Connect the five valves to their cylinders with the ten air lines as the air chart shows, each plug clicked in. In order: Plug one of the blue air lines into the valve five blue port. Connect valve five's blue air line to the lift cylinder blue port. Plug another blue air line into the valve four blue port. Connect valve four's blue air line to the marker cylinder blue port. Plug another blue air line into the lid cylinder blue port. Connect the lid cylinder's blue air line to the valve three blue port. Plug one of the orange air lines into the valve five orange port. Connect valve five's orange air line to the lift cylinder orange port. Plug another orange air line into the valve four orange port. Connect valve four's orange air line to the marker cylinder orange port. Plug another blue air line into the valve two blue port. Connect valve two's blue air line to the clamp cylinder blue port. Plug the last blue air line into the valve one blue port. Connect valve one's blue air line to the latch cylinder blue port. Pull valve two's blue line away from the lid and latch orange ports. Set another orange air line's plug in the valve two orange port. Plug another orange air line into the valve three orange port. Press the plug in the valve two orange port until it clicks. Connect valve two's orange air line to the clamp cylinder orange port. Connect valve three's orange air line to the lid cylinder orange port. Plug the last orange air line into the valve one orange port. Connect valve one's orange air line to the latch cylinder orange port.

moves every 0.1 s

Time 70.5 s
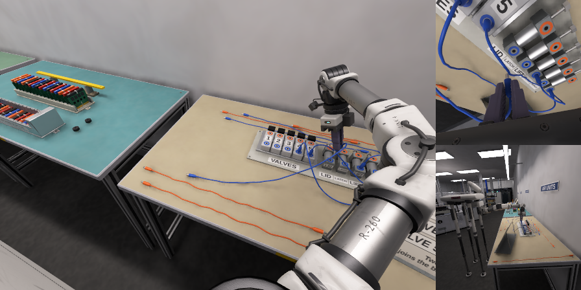C544 R604616368528590466576501565010e578557298

R508525514485478483500
R506526510490488487500
R504521505495496493500
R502511502
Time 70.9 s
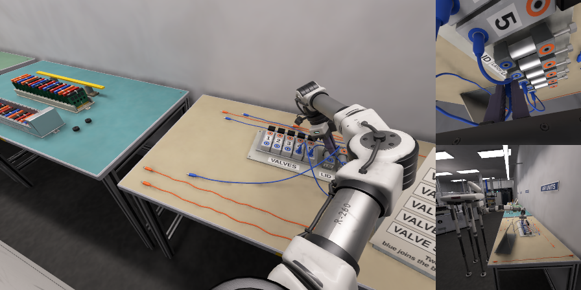C544 R606625373550577460562500579010e572563307

R501503500
hold
hold
R501505500
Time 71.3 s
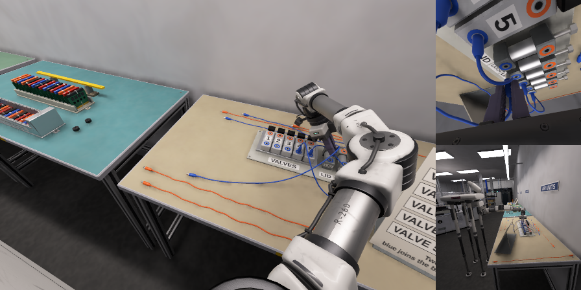C544 R606626373551576460562500579010e572563307

R501509500
R500511500
R500509500
R500509500
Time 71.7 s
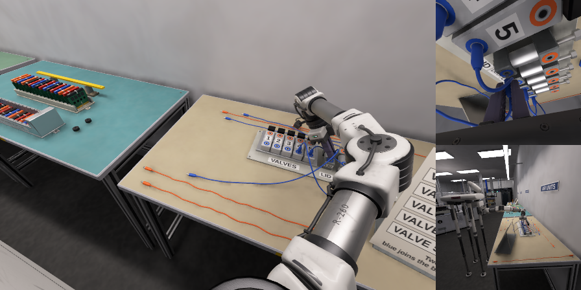C544 R606630373551576460562500579010e572565308

R500509500
R500510500
R500512500500500500500
R500512500
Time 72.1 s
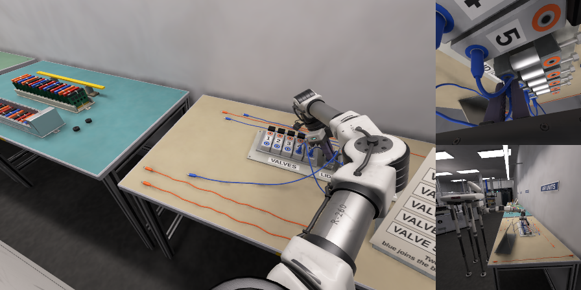C543 R606631373552576460562499578010e572567309

R500513500
hold
R500509500
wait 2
R500504500
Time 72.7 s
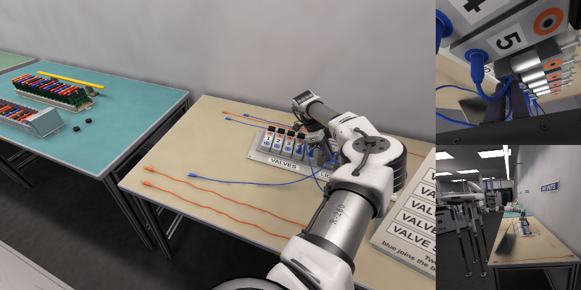C543 R606632373552575460562499578010e572567309

R500500500
R500499500
hold
hold
hold
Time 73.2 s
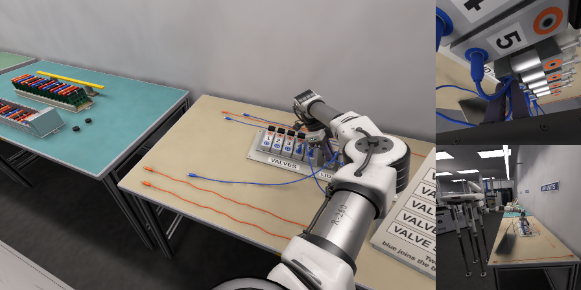C544 R606632373551576460562500579010e572567308

R500499500500500500511
R500500500
hold
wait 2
R500499501
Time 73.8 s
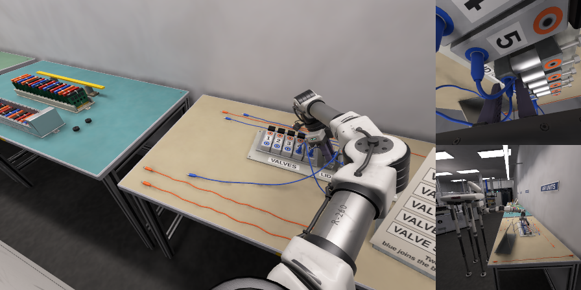C544 R606632373551576460562500579021e572567308

R496489504
R492475508
R488458516499499499500
R488448521500497500500
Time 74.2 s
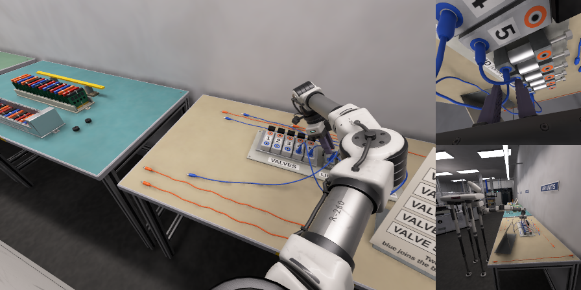C544 R604623376551576460562500579021e569563310

R489445525506494508500
R491449524513493519500
R489454521518492528500
R485460518520491533500
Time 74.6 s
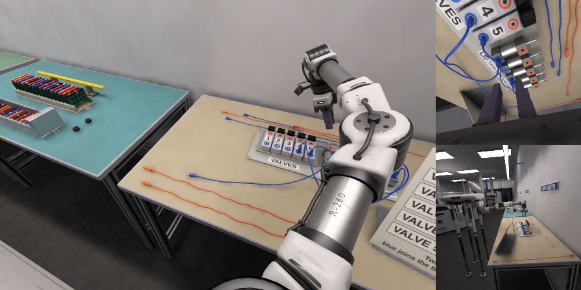C544 R599603385536590476554501584021e566554310

R479466513521491536500
R472472508521491538500
R463478502519491540500
R454483496518490540500
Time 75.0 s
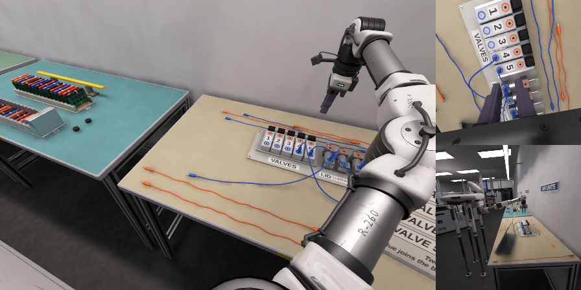C544 R588591389487599505542501591021e575553301

R445490489516491539500
R438496483514492536500
R435502478510492531500
R434507477507493525500
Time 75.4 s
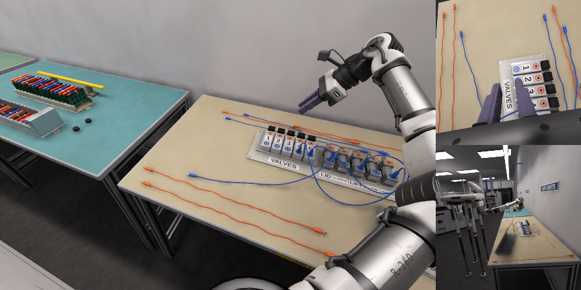C544 R565588384442579519531500595021e588568287

R434513476504494516500e515534474
R434517475501495508500e511526479
R435520474500497504500
R437525475499498503500
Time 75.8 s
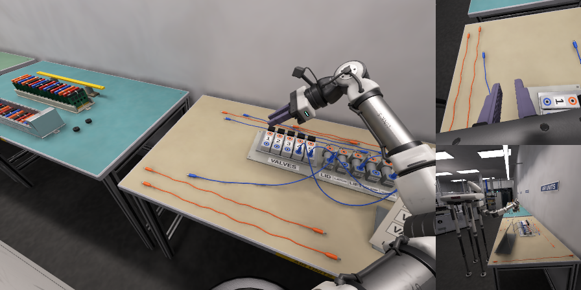C544 R539594374430569518525500597021e592579278

R439528476500499503500
R440532477
R441536478500500502500
R443539481500500502500
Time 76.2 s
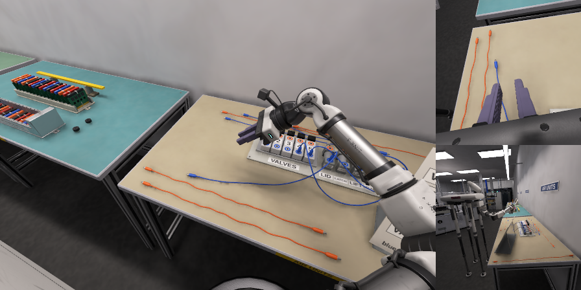C544 R516606366428567518524500597021e593587275

R446544484500500503500e496521503
R449548487
R455552492
R461552497500500501500
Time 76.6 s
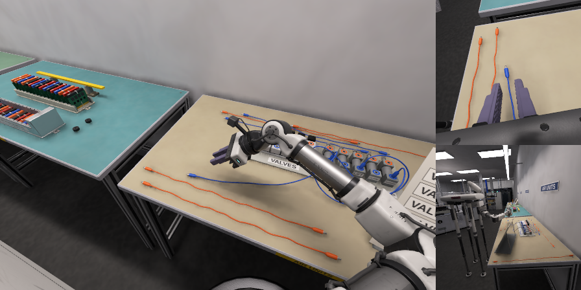C544 R495625361427566518524501597021e591595277

R471546500
R480535501
R491519501
R497507501
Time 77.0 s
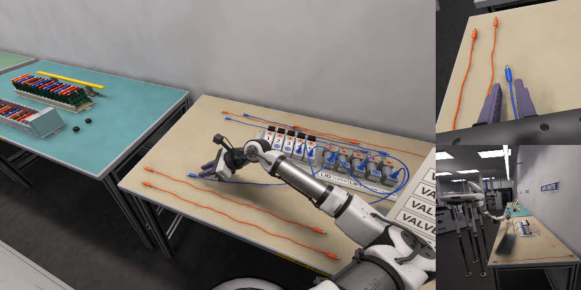C544 R486639361426565517524501597021e588602281

hold
hold
hold
R489502503
R478506506500499501500
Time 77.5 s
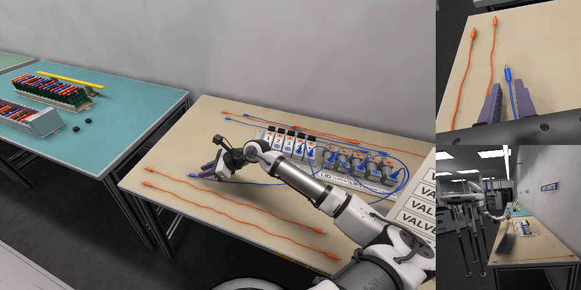C544 R485640362426565518524501597021e587602282

R475514506
R482519505500500500500
R490516502
R496509501
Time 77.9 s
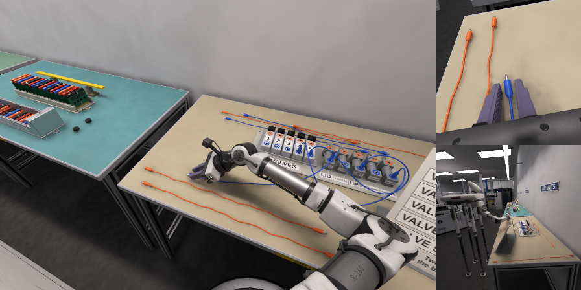C544 R477646363426565517523501597021e583605288

R499504500
hold
hold
R500501500500500500479
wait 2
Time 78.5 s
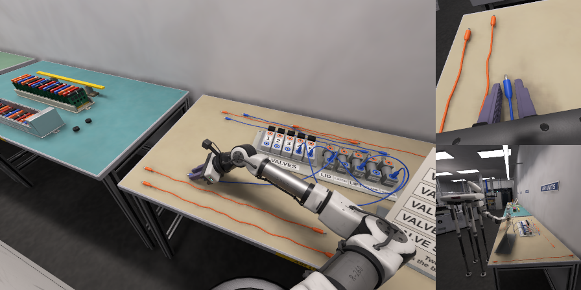C544 R477646364426565518524501597021e583605288

hold
hold
hold
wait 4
R502496501500499499500
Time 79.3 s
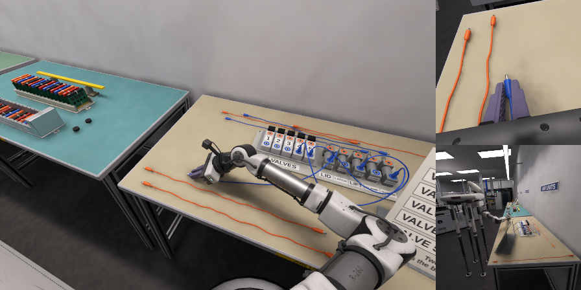C544 R477646364426565518524501597010e583605288

R507487502
R519479506499498495500
R535476510498497490500
R547477515496497483500
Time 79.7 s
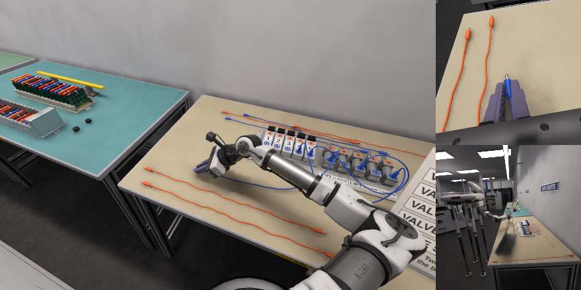C544 R484640366430570515521500598010e585598289

R553480516495498476500
R555482517494498471500
R556483516494498469500
R556483516494499469500
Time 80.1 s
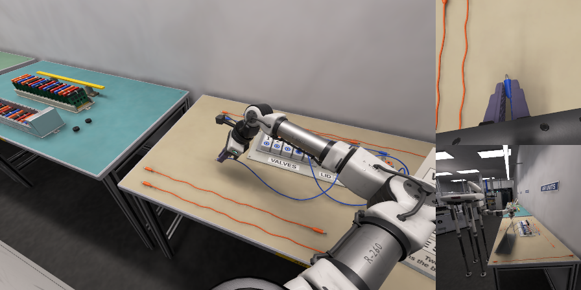C544 R506632372459591507518501598010e584576295

R556484516495499470500
R557484516495499470500
R558485515495498469500
R558486515495498469500
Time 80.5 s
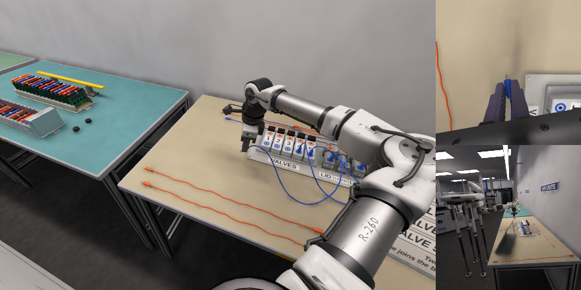C544 R529625378498600500517501599010e576558301

R558486515495499469500
R559488514496499469500
R559489514496499468500
R558495513496499469500
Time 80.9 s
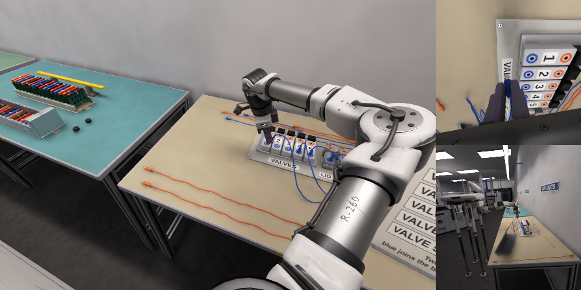C544 R549621383534594494515500599010e567549307

R556502513496499471500
R546512510497499478500
R528521506
R512521502
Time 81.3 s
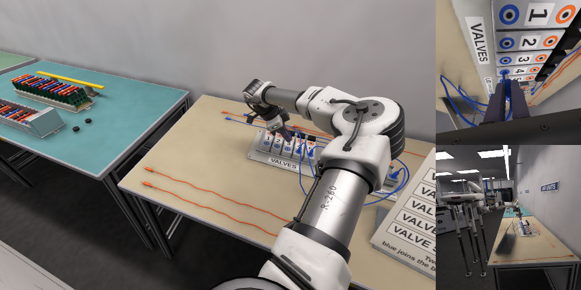C544 R570623388564576490515500599010e562551312

R503513500
R500504500
hold
hold
R500505500
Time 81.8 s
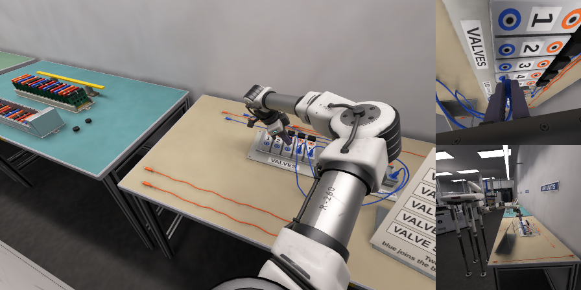C544 R570626388564576491514500599010e563553313

R500509500
R500511500
R500509500
R500508500
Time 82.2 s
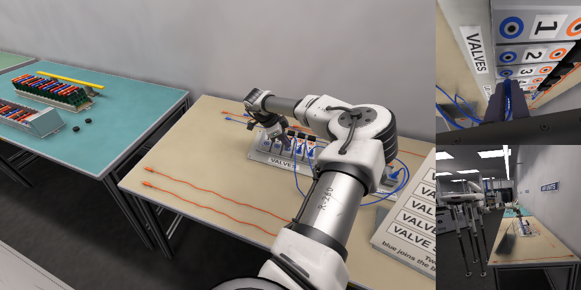C544 R570630388564576491514500599010e563555313

R500508500
R500510500
R500512500
R500512500
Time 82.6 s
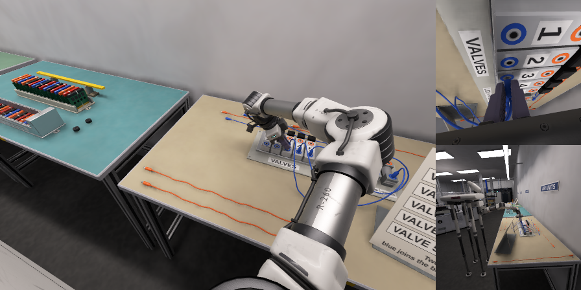C544 R571632388565575491515499599010e563556314

R500513500
hold
hold
R500504500
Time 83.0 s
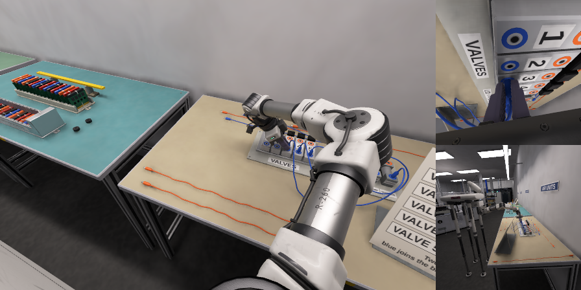C543 R571633388565575491514499599010e562557315

R500499500
R500498500
hold
hold
R500499500500499500511
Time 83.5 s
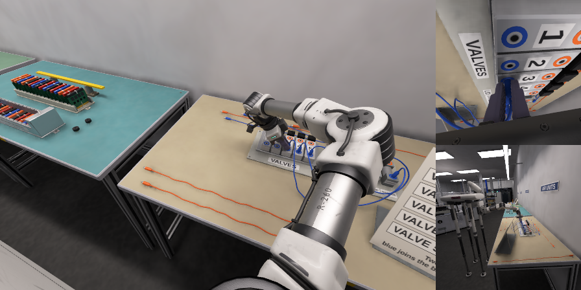C544 R570633388564576491514500599010e563556314

R500500500
R500500500500500500500
hold
hold
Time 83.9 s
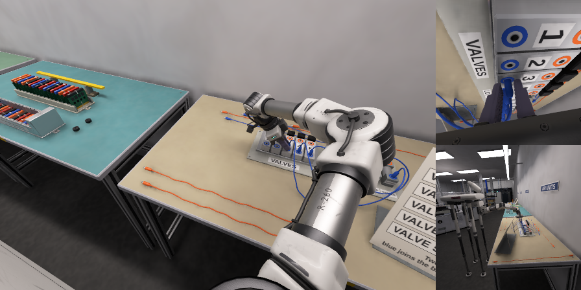C544 R571633388564576491514500599021e563556314

R499498500
R494488501500500503500
R489475502501501507500
R488461501502504513500
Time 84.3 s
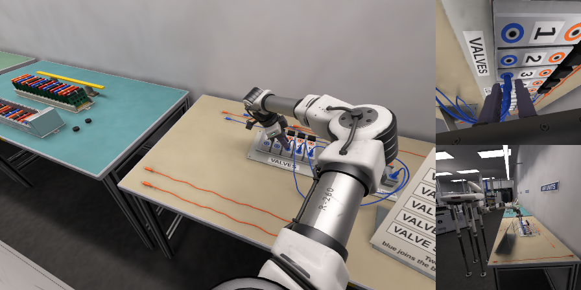C544 R568628388561579491514500599021e563554313

R490454499504510518500
R495457495505522519500
R499467491506534518500
R503477487507541516500
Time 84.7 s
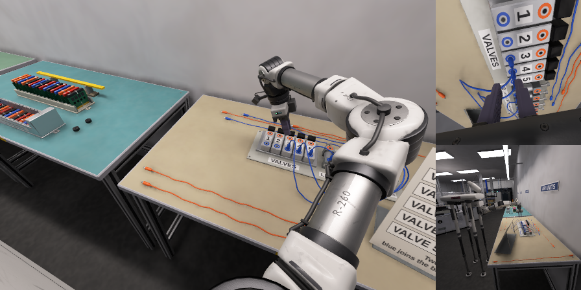C544 R566612387536592484541500591021e566549308

R505483484509542514500
R505488479510542511500
R504491477512542509500
R503495474513542507500
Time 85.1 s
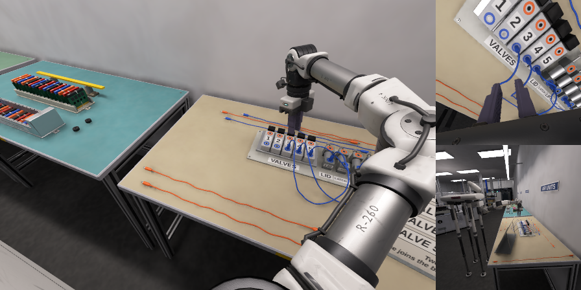C544 R567606379511598485585499553021e574547298

R502497471514542506500e533500450
R501500468514542504500e535512447
R501502466515542502500e532513443
R500505465515541500500e523502443
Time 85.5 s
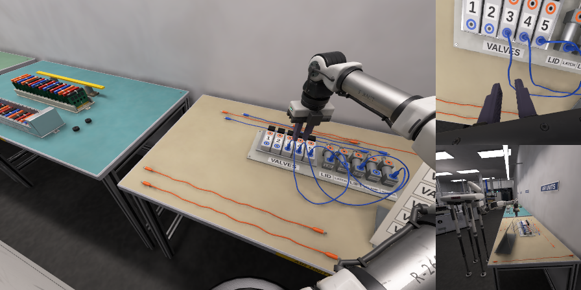C544 R568606367501600502600499497021e587549277

R499507464514540498500e517503447
R498508464513539496500e511500453
R497510465512537495500e508503461
R497511465510536493500e506503469
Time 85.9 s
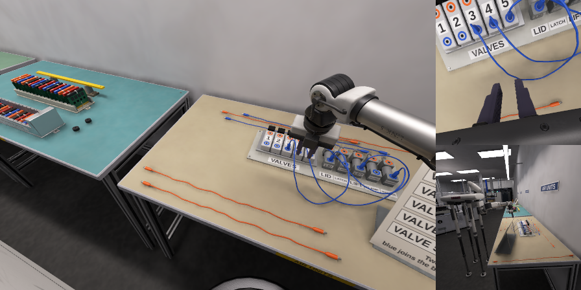C544 R567609352513597518584499446021e593549257

R496512465509535492500e503502479
R496514465508535491500e503506488
R496515464508534490500e501503495
R496518464506534488500e499496506
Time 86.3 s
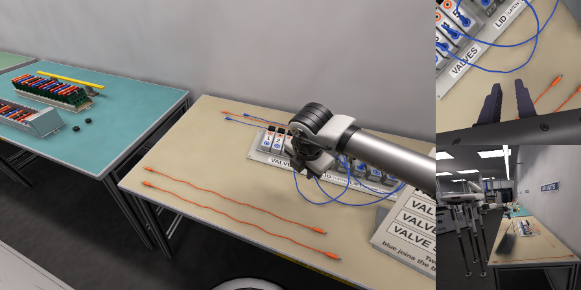C544 R566614338534592519550500413021e594551251

R496520463505535487500
R496523463503536485500
R497526463502536483500
R501533465500531481500e489501551
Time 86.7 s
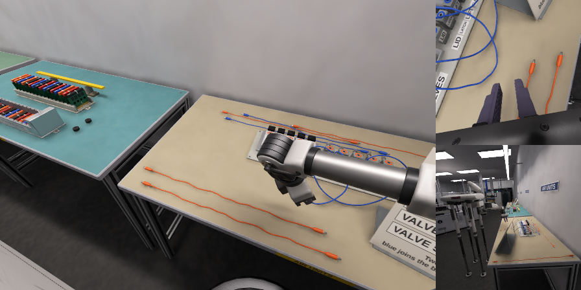C544 R564623323558581502503500400021e592548261

R504538468498524480500e489510553
R508536478498514483500e491515543
R509529488498506488500e494518530
R507517495498501493500e498513515
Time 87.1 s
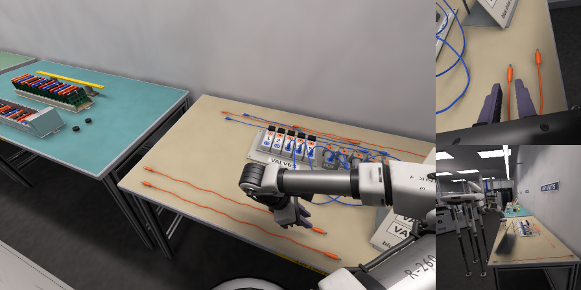C544 R567637314574566486481501402021e588553278

Re500506506
R500501500500500500500
hold
hold
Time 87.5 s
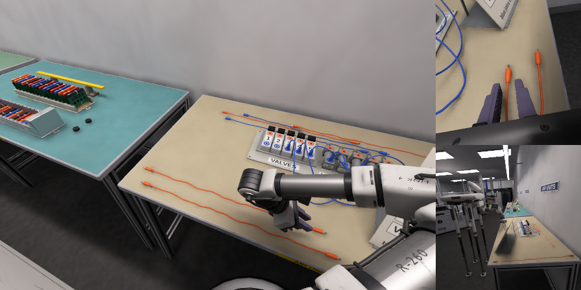C544 R568639313576564486481501402021e588555280

hold
R511502498500500500506
R522506496
R525514495
